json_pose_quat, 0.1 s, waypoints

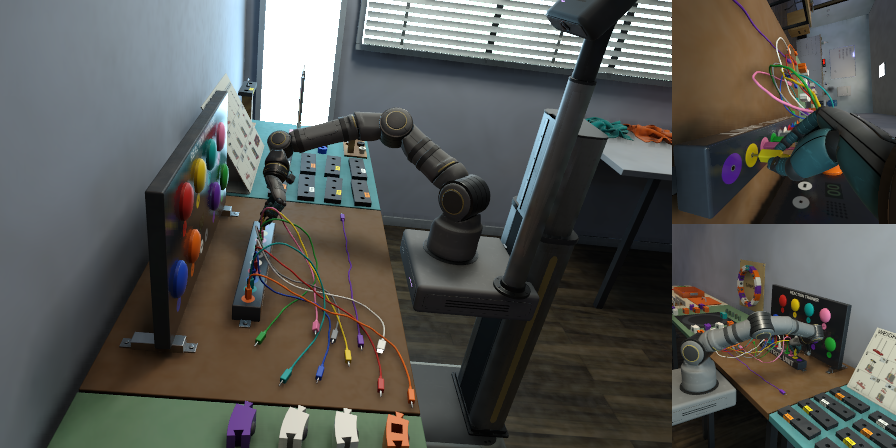R 563 17 77, 43 35 -83, -48 87 11, 2, tips 12 29 104, 13 50 106, 5 37 55. Base. Camera 473 1201 734, -7 -88 -48, -99 2 12
{"arm": {"position": [0.563, 0.017, 0.077], "rotation": [0.262, -0.224, 0.931, 0.125], "gripper": 0.002, "thumb": [0.012, 0.029, 0.104], "index": [0.013, 0.050, 0.106], "middle": [0.005, 0.037, 0.055]}, "base": [0.000, 0.000, 0.000]}

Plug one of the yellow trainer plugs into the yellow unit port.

{"arm": {"position": [0.564, 0.015, 0.071], "rotation": [0.277, -0.238, 0.928, 0.078], "gripper": 0.000, "thumb": [0.016, 0.048, 0.096], "index": [0.017, 0.030, 0.097], "middle": [0.005, 0.037, 0.056]}, "base": [0.001, 0.000, 0.001]}
